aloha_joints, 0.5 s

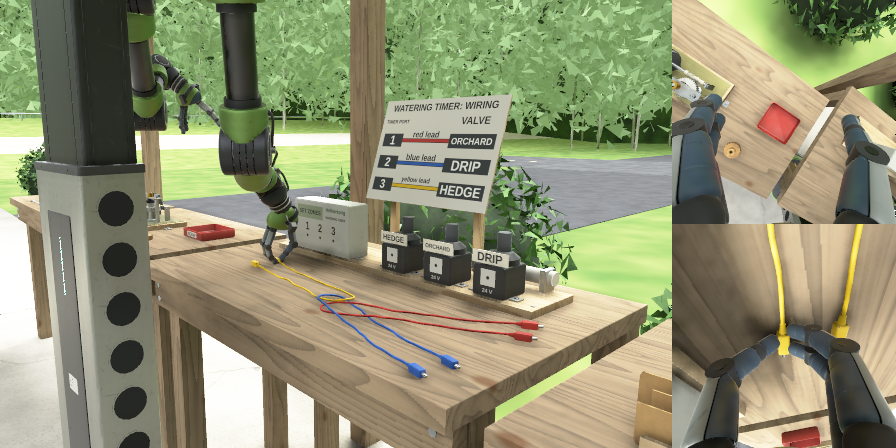R joints -48 6 75 -30 -58 -106, 416 112 18, -5 19 -98, -98 20 9, 7, tips 0 -13 144, 12 11 146, -12 11 146. L joints 58 36 87 61 -114 80, 511 656 386, 46 9 -88, 43 -90 12, 126, tips 0 75 145, 12 -74 147, -12 -74 147. Torso joints 809. Base. Camera -496 -1077 373, 68 71 -17, 72 -69 -1
[1.013, 0.634, 1.514, 1.058, -1.988, 1.398, 1.00, 0.000, 0.075, 0.145, 0.012, -0.074, 0.147, -0.012, -0.074, 0.147, -0.832, 0.106, 1.315, -0.523, -1.015, -1.853, 0.06, 0.000, -0.013, 0.144, 0.012, 0.011, 0.146, -0.012, 0.011, 0.146, 0.809, 0.000, 0.000, 0.000]

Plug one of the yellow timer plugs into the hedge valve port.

[1.013, 0.632, 1.520, 1.059, -1.990, 1.401, 1.00, 0.000, 0.075, 0.145, 0.012, -0.074, 0.147, -0.012, -0.074, 0.147, -0.851, -0.055, 1.568, -0.673, -1.041, -1.663, 0.00, 0.000, 0.004, 0.136, 0.012, -0.004, 0.140, -0.012, -0.003, 0.140, 0.809, 0.000, 0.000, 0.000]
